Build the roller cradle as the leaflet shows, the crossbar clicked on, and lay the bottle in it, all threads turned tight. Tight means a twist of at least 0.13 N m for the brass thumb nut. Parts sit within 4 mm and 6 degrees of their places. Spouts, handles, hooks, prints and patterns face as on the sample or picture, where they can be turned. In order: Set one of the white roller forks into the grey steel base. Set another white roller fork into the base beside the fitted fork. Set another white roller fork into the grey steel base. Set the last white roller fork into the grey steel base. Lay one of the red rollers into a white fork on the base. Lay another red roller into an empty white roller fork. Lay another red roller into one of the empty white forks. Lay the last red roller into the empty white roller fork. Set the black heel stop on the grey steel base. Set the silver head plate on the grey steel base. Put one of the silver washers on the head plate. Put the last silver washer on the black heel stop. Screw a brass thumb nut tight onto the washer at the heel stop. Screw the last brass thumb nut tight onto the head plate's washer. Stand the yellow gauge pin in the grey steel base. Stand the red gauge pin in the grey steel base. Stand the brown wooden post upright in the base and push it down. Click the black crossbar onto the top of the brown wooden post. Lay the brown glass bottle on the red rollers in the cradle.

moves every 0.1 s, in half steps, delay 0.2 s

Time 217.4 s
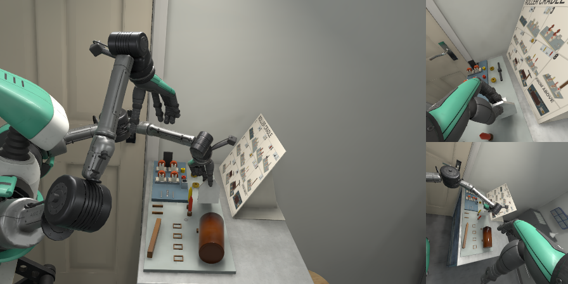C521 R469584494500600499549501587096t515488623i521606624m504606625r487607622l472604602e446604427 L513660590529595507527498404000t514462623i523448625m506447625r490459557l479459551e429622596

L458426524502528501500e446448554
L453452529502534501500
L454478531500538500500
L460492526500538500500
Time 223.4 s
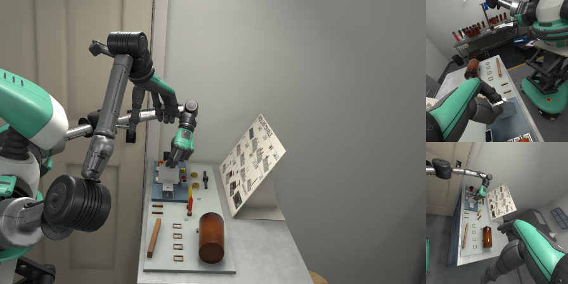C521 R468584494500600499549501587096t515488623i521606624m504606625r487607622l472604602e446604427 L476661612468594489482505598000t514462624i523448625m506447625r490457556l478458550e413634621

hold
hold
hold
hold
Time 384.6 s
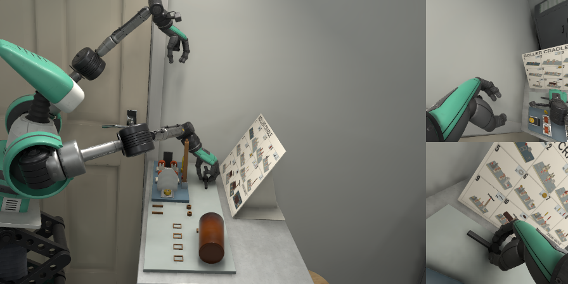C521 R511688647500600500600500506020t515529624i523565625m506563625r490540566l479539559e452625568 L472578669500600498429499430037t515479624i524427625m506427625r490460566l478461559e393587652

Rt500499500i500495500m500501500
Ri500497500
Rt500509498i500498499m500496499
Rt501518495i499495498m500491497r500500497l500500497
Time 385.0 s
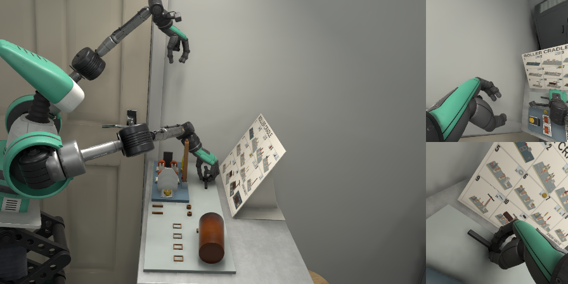C521 R511688647500600500600500506019t515528625i524561626m506562625r490540566l479539559e452625568 L472578669500600498429499430037t515479624i524427625m506427625r490460566l478461559e393587652

Rt501514496i499497498m500494498l501500497
Rt501513496i499495498m500494497r500500497
Rt501514496i499493498m500493497r500500497l501501498
Rt501515495i499491497l500500498
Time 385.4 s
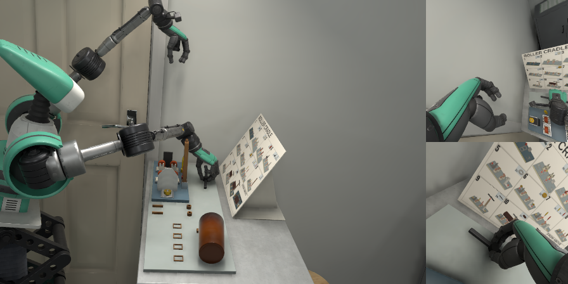C521 R511688647500600500600500506014t516532624i523563625m506560625r490540563l479539557e452625568 L472578669500600498429499430037t515479624i524427625m506427625r490460566l478461559e393587652

Rm500492497r500500497l500500498
Rr500501497l500500498
R500496500t501516495l500501498
R500486500
R498468499t501517494m499492496r500501498l500501498
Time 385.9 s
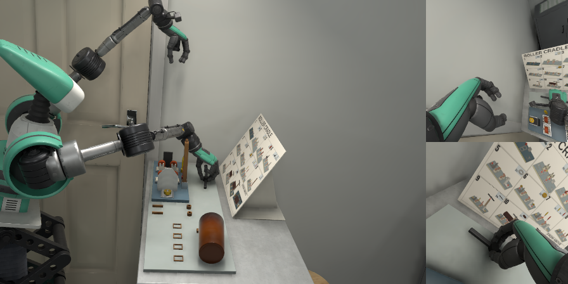C521 R511688647500600500600500506014t516532624i524562625m507560625r490541559l479540554e452625568 L472578669500600498429499430037t515479624i524427625m506427625r490460566l478461559e393587652

R498446499m499491496
R497426497t502518494i498491497r500501498
R494412492r500501499l500501499
R489406487500498500500e491452481
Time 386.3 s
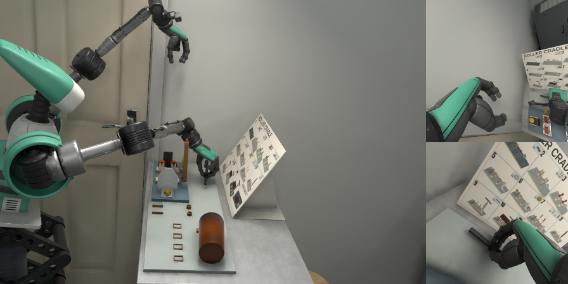C521 R511680647500600500600500506014t516533624i524562625m506560625r490542557l478541552e451621567 L473578669500600498429499430037t515479624i524427625m506427625r490460566l478461559e393587652

R484404481t501519493i499490497e490448476
R478404473500496500500m500491496e491446464 L498498499
R469410462500494500500t501520493
R463414453500492500500t501521492i498489496m500490495
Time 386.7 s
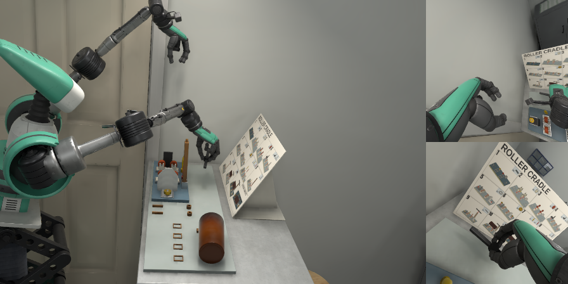C521 R508661644500600500600500507013t516533624i524562625m506559625r490543556l478542551e450610561 L472578669500600498429499430037t515479624i524427625m506427625r490460566l478461559e392587653

R457422445499492502500m499490495
R454424442499492502500
R452426439499492502500
R454432442499492502500e485466434
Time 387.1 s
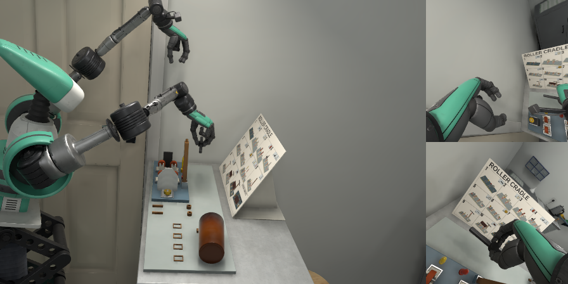C521 R500644634500600500599500513013t516533624i524562625m506559625r490543556l478542551e448601547 L472578669500600498429499430037t515479624i524427625m506427625r490460566l478461559e392587653

R457450447498492501500e485474440
R466472457498492501500e490486452
R484498477
R496514493
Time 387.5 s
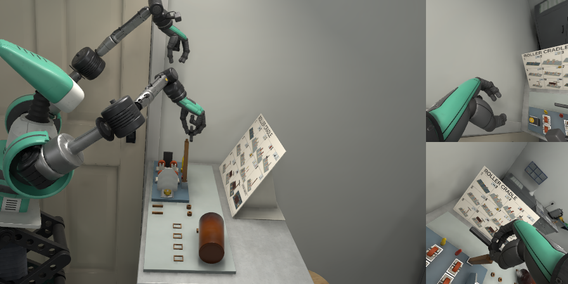C521 R490631622500600500598500518013t516533624i524562625m506559624r490543556l478542551e446596534 L472578669500600498429499430037t515479624i524427625m506427625r490460566l478461559e393587653

R499514502
hold
hold
hold
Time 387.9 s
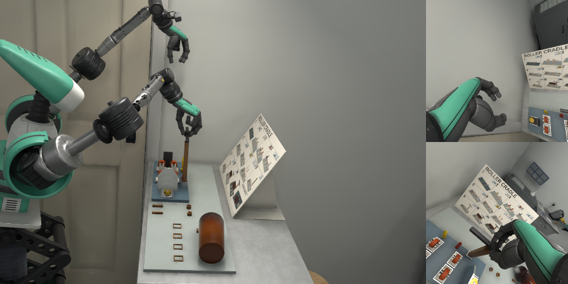C521 R489633621499600499598501520013t516533624i524562625m506559624r490543556l478542551e446596533 L473578669500600498429499430037t515479624i524427625m506427625r490460566l478461559e393587652

hold
hold
R501504498502498501500t500521492i498488496
R501508496502496501500
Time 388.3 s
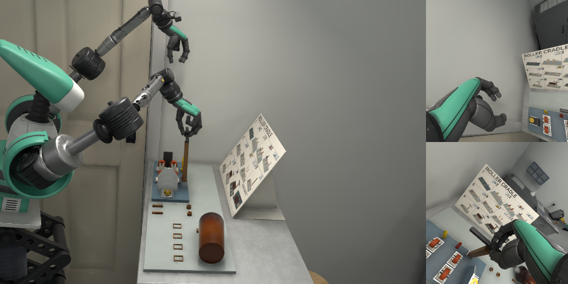C521 R489633621499600499598501520013t516533624i524562625m506559624r490543556l478542551e446596533 L472578669500600498429499430037t515479624i524427625m506427625r490460566l478461559e393587652

R501510496502496501500
R499512498500496500500
R499516498
R500516500
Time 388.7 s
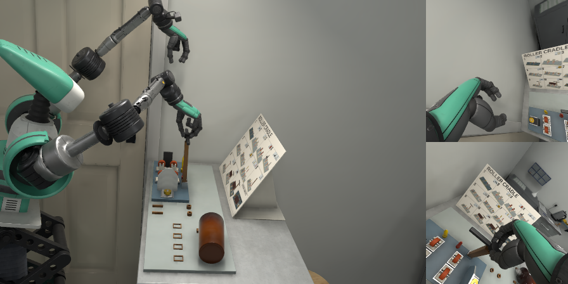C521 R489635620499600500597501522013t516533624i524562625m506559624r490543556l478542551e447597531 L472578669500600498429499430037t515479624i524427625m506427625r490460566l478461559e393587652

R500516500
R500512500
R501508498
hold
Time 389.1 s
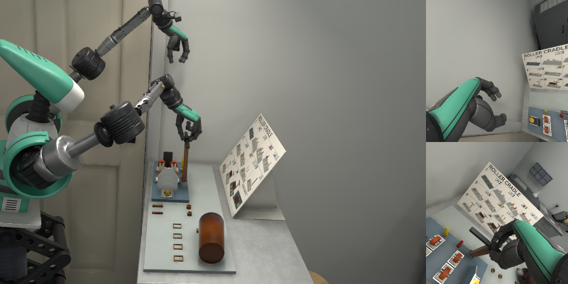C521 R489638620499600500597501523013t516533624i524562625m506559624r490543556l478542551e447598531 L472578669500600498429499430037t515479624i524427625m506427625r490460566l478461559e393587652

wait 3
R500510500
R500516500
R500522500
R500528500499500502500
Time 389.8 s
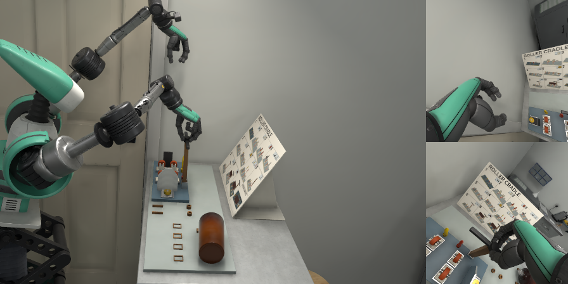C521 R489638620500600500597500523013t516533624i524561625m506559624r490543556l478542551e448599530 L472578669500600498429499430037t515479624i524427625m506427625r490460566l478461559e393587652

R500534500
R500538500t502522492i499490497m500491497
R502542499
R502542499e504506499
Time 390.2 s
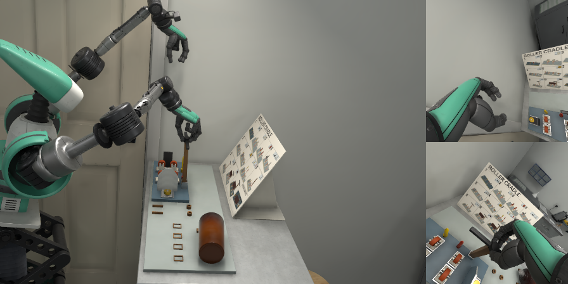C521 R489639620501600502597499522013t515532624i523561624m506558623r490543556l478542551e448599530 L472577669501600498429499430037t515479624i524427625m506427625r490460566l478461559e393587652

R502540499e502504499
hold
hold
hold
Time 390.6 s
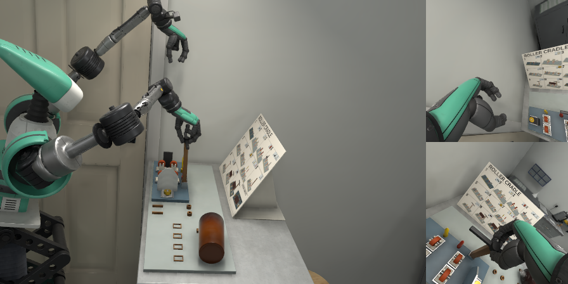C521 R489640620501600502597498523012t515533624i525561624m506557623r490543556l478542551e448599529 L471577669501600498429499430037t515479624i524427625m506427625r490460566l478461559e393587653

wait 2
Rt503525490i497489496m500491497
R502542501t504528489i497487496m500490497
Rt504529488m500489496
R502544499
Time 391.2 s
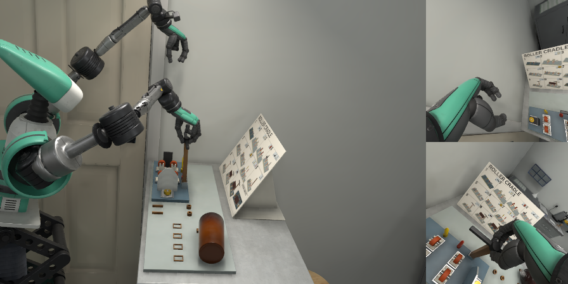C521 R489640620501600502597498523012t515533624i524561624m506557622r490543556l478542551e448599529 L471577669501600498429499430037t515479624i524427625m506427625r490460566l478461559e393587653

R502542499m499489496
hold
hold
Rt501523490i497484494
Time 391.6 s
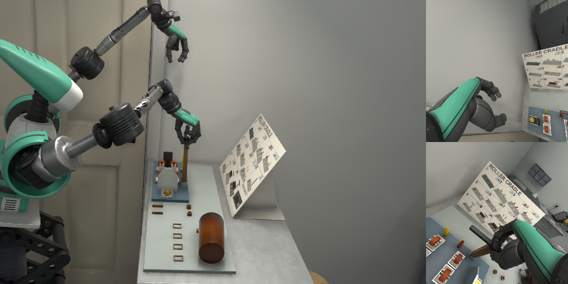C521 R489643620500600501597499522009t516536623i524561625m506558624r490543556l478542551e448600529 L472578669501600498429499430037t515479624i524427625m506427625r490460566l478461559e393587653

Rt500520491i497479492m500498499
hold
hold
R502508501
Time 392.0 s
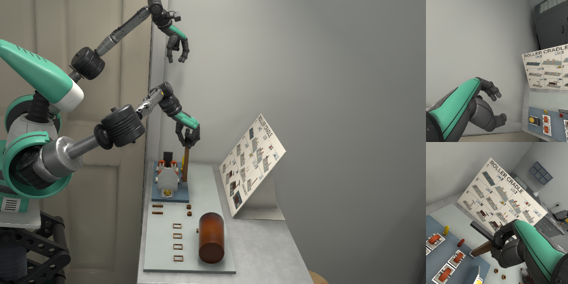C521 R489644620500600501598500522003t516539622i524564625m506551621r490543556l478542551e448600529 L472577669501600498429499430037t515479624i524427625m506427625r490460566l478461559e393587652

R499500502
R499492502
R498486501
R498486499t499520491i496480492
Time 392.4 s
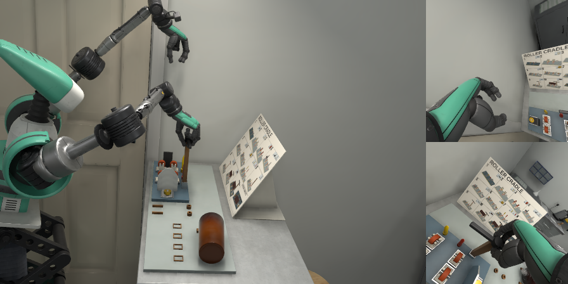C521 R490644620499600501598501522004t516539622i525564625m506552622r490543556l478542551e448600530 L472578669500600498429499430037t515479624i524427625m506427625r490460566l478461559e393587653

R496490499
Rt499522491i496478492m500495499
hold
hold
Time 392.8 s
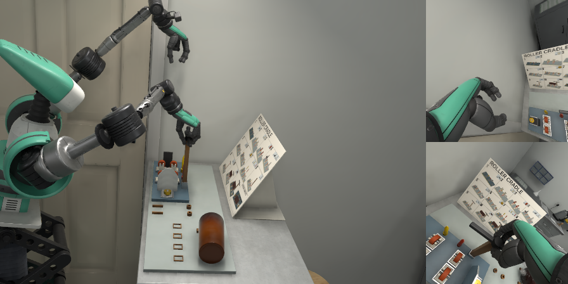C521 R489642620499600501598501522004t516539622i524564625m506552622r490543556l478542551e448599530 L472578669500600498429499430037t515479624i524427625m506427625r490460566l478461559e393587652

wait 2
R500502500
R500506500t498522489i496478491
R501510498
R499512498
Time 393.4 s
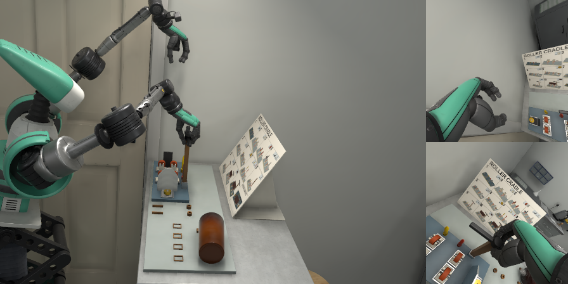C521 R490642620499600501598501522004t516539623i523564626m506551623r490543556l478542551e448599530 L472578669500600498429499430037t515479624i524427625m506427625r490460566l478461559e393587653

R501510498
hold
Rt498522491i498477491m500496498
hold
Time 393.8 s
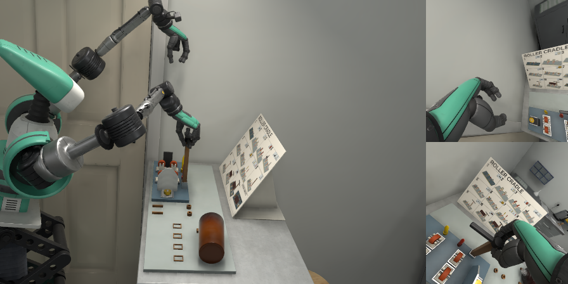C521 R490644620499600501598501522004t515539623i522563626m506551623r490543556l478542551e449600529 L472578669500600498429499430037t515479624i524427625m506427625r490460566l478461559e393587653

hold
R498502499
Rt498517493i499483494m500497498
Rt499506498i500494498m500499499
Rt500499500i500501500m500501500
Ri499501500m500501500
Rt499498500i499501500m500502500
Rt500498500i499502500m500503501
Rt500493500i500505500m500509501r500499501l500499501
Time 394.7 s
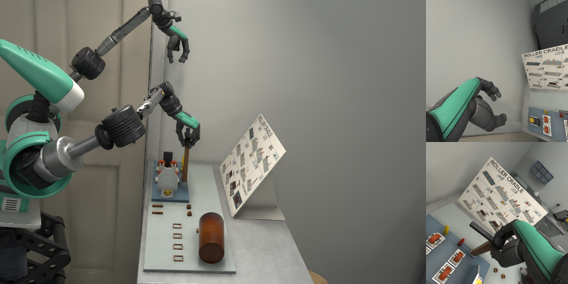C521 R489644620499600500597501522007t515537623i522566626m506552623r490543556l478542551e449600529 L472578669500600498429499430037t515479624i524427625m506427625r490460566l478461559e393587653

Rt500487501i501510500m500517502r500497503
Rt500487501m500516501r500498506l501498505
Ri502504499m500511501l501499503
Ri501498499r500500503l501499506
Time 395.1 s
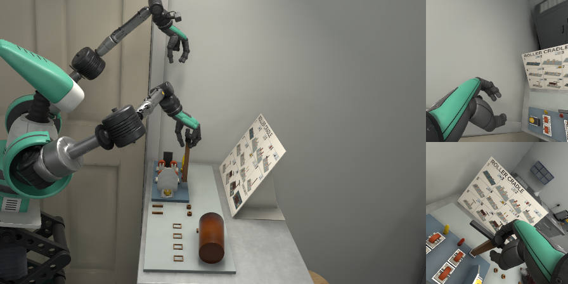C521 R489644620499600500597501523027t515528624i522573626m506565624r490540558l478541552e449600529 L472578669500600498429499430037t515479624i524427625m506427625r490460566l478461559e393587653

Rr500500502
Rt500499500r500500502l500499504
Rr500500502l500500502
Rr500500502
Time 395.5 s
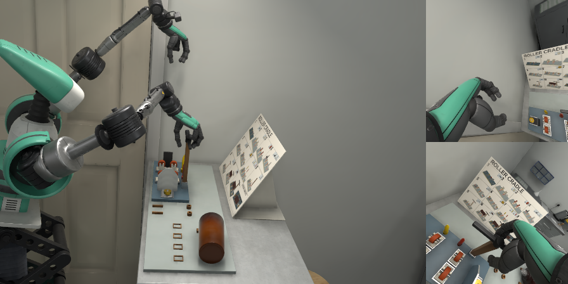C521 R489644620499600500597501523036t515522624i523573625m506572625r490540563l479539558e449600529 L472578669500600498429499430037t515479624i524427625m506427625r490460566l478461559e393587653

Rr500500502
hold
R500498500i501499500
R501488504t500504500i500499500m500499500
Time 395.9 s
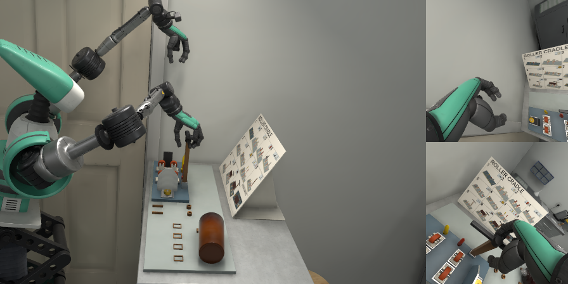C521 R489644620499600500597501523036t515522624i523573625m506572625r490540565l478539560e449600529 L472578669500600498429499430037t515479624i524427625m506427625r490460566l478461559e393587653

R504476507t500500501i500499500m500500501
R504470509t500505500i500498500m500498500l500500499
R504472509t500498500i500500501m500500501l501500500
R502482507m500501500
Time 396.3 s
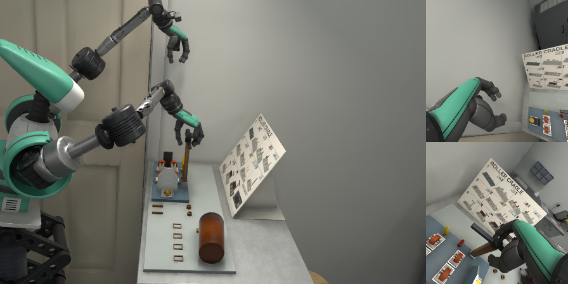C521 R490641621499600500597501523034t515523625i523572625m506572625r490540566l479539560e448599531 L472578669500600498429499430037t515479624i524427625m506427625r490460566l478461559e393587653

Ri500501500m500501500
hold
hold
hold
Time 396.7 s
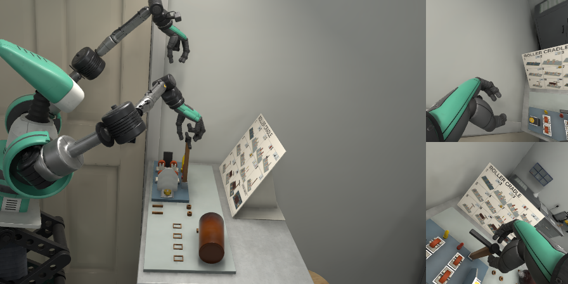C521 R491638622499600500597501523036t515522624i523572626m506572625r490540566l479539560e448599532 L472578669500600498429499430037t515479624i524427625m506427625r490460566l478461559e393587653

hold
Rt500505500i500495500m500495500
hold
Rt500505500i500495500m500495500
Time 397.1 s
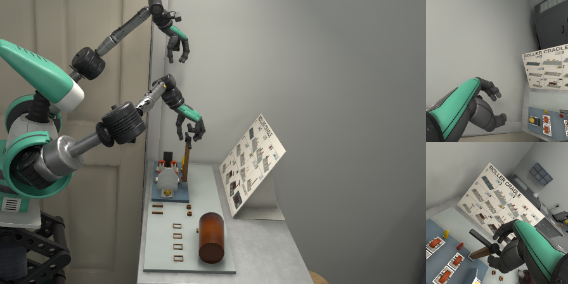C521 R491638622499600500597501523036t515522624i524572625m506572625r490540566l479539560e448599532 L472578669500600498429499430037t515479624i524427625m506427625r490460566l478461559e393587653

Rt500504500i500495500m500495500
Rt500504500i500495500m500495500
Rt500504500i500495500m500495500
Rt500504500i500495500m500495500
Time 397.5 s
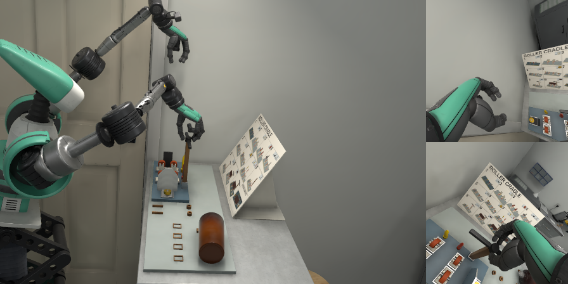C521 R491638622499600500597501523023t515528624i524565625m506565625r490540566l479539560e448599532 L472578669500600498429499430037t515479624i524427625m506427625r490460566l478461559e393587653

Rt500501500i500495500m500495500
Ri500499500m500499500
Rt501511497i499496498m500497498r500500499l500500499
Rt502520493i499493497m500493496r500500497l500500497
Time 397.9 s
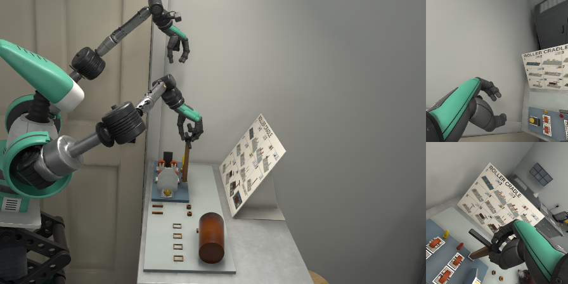C521 R491638622499600500597501523017t515529625i524561626m506560626r490540566l479539560e448599532 L472578669500600498429499430037t515479624i524427625m506427625r490460566l478461559e393587653

Rt502525491i498489496m500490495
Rt502523492r500500497l500500497
Ri498488496m499489495r500500497l500500498
Rr500500497l501501498
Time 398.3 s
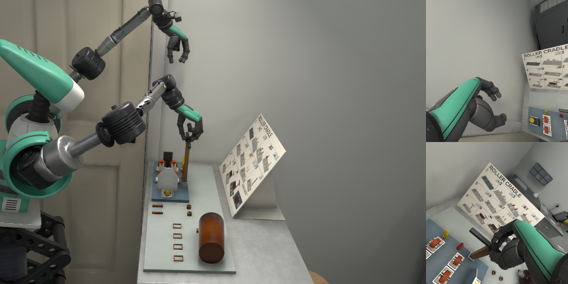C521 R491638622499600500597501523014t515532624i524561625m507560625r490540563l479539557e448599532 L472578669500600498429499430037t515479624i524427625m506427625r490460566l478461559e393587653

Rr500500497l501501498
hold
R498496499r500501497l500500498
R498490499e494492500
R498488499l500500498
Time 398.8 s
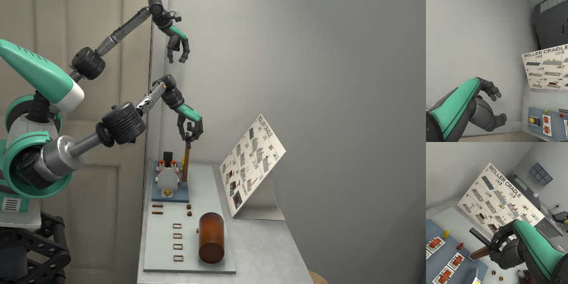C521 R491638622499600500597501523013t515532624i524561625m506560625r491540559l479540554e448599532 L472578669500600498429499430037t515479624i524427625m506427625r490460566l478461559e393587653

R500492500
Rm500490496r499501499l500501499
R500498500
hold
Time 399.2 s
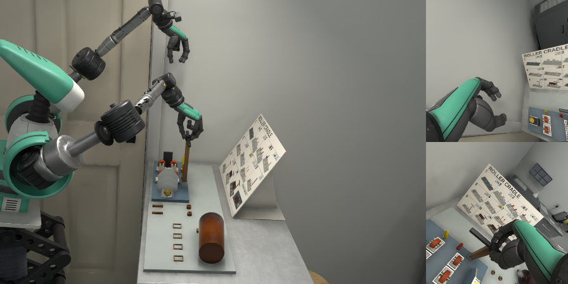C521 R491636622499600500597501523013t515532624i524561625m506560625r491541557l479540552e447598533 L472578669500600498429499430037t515479624i524427625m506427625r490460566l478461559e393587652

R498498499m499490495r500502499l500501499
hold
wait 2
R500502500
R499506498500502500500
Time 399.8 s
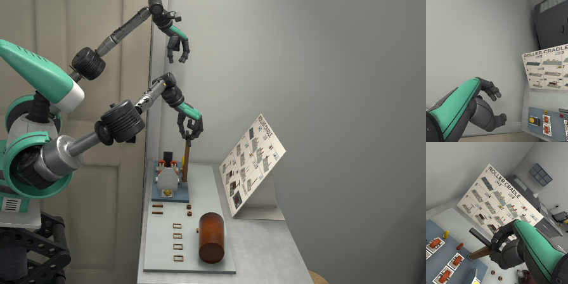C521 R491636622499600500597501523014t515532624i524561625m506560625r490543556l478542551e447598533 L472578669500600498429499430037t515479624i524427625m506427625r490460566l478461559e393587652

R499510498500504500500
R499510498500504500500
hold
hold
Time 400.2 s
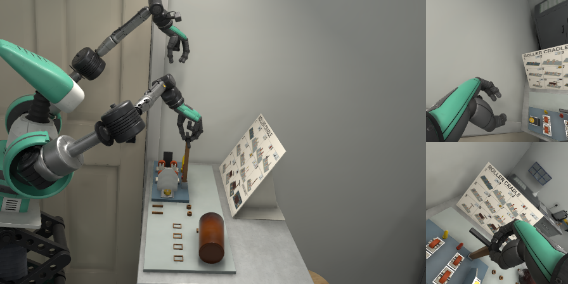C521 R490638622499600501598501521013t515532624i524561625m506560625r490543556l478542551e447598532 L472578669500600498429499430037t515479624i524427625m506427625r490460566l478461559e393587652

hold
Rt502517495i498491497m499493497
Rt501506498i499497499m500497499
Rt500499500i500501500m500501500
Rt500499500i500501500
Rt500499500i500502500m500502500
Rt500498500i500502500m500502500
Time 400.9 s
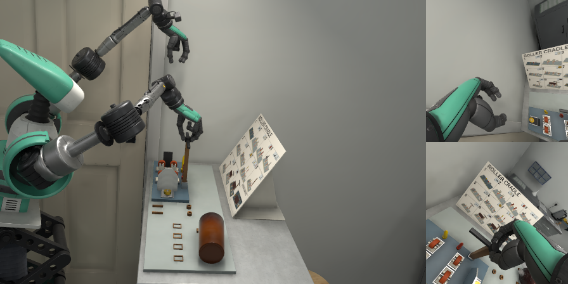C521 R490638622499600501598501520017t515530624i524563625m506561625r490543556l478542551e447598532 L472578669500600498429499430037t515479624i524427625m506427625r490460566l478461559e393587652

Rt500495500i500506500m500507500r500499501l500499501
Rt500492500i500507500m500509500r500499502
Rt500495500i500506500r500498506l500499504
Rr500499504l501497505
Rr500499507l501498506
